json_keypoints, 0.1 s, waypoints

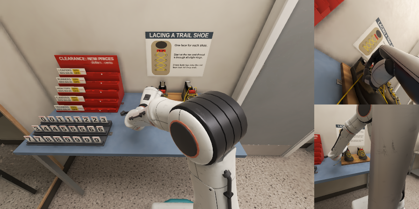R 704 183 96, 70 -32 -64, 64 -13 76, 0, tips 24 57 155, 27 74 157, 9 62 95, -14 57 85, -30 57 77. Base. Camera 27 159 587, 78 1 -63, 2 -100 0
{"arm": {"points": [621.0, 222.3, 172.6, 698.1, 184.8, 88.0, 710.8, 182.1, 103.2], "thumb": [24.5, 56.9, 154.7], "index": [26.7, 73.5, 157.0], "middle": [9.4, 62.2, 95.3], "ring": [-13.7, 57.4, 85.2], "little": [-30.2, 57.3, 77.0]}, "base": [0.0, 0.0, 0.000]}

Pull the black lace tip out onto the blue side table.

{"arm": {"points": [622.2, 227.0, 172.5, 699.3, 189.5, 88.0, 712.0, 186.8, 103.2], "thumb": [25.2, 61.2, 152.4], "index": [27.6, 69.5, 154.6], "middle": [9.4, 63.2, 92.8], "ring": [-14.6, 59.6, 82.7], "little": [-30.1, 58.2, 74.9]}, "base": [0.1, 0.2, 0.001]}
